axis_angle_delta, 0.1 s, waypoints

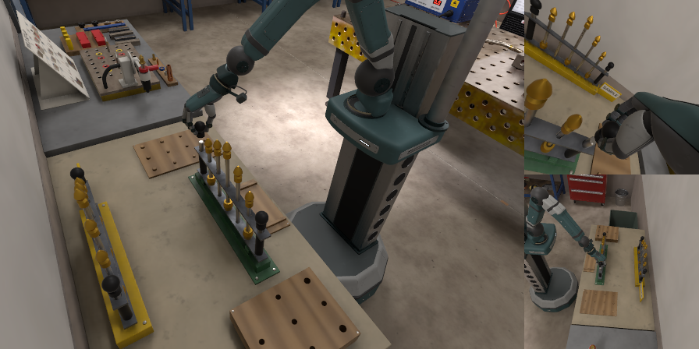R 559 -186 235, 4 -4 -100, 94 -35 5, 16, tips 15 29 124, 24 60 126, 6 61 125. Base. Camera 881 586 837, -43 -59 -69, -83 55 5

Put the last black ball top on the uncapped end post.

position: 0.0 0.0 -0.6; rotation: 0.80 -0.19 0.57 0.1; gripper: 0.2; thumb: 0.1 0.8 -0.2; index: -0.1 -0.6 -0.2; middle: 0.1 -0.2 -0.1
base: 0.0 0.0 0.0
